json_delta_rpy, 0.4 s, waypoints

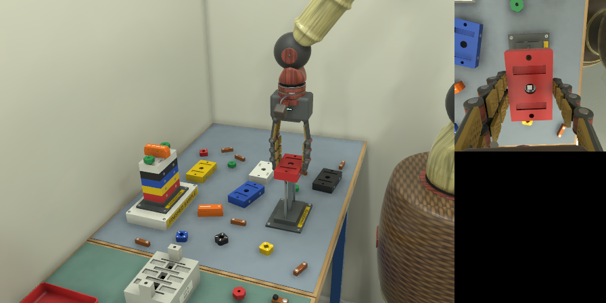R 424 8 163, 0 0 -100, -100 9 0, 57. Camera 243 1006 705, 29 -84 -45, -95 -30 -5

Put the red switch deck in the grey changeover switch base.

{"arm": {"position": {"x": 0.9, "y": 0.1, "z": -63.9}, "rotation": {"roll": 0.0, "pitch": 0.1, "yaw": 0.0}, "grip": 0.36}}
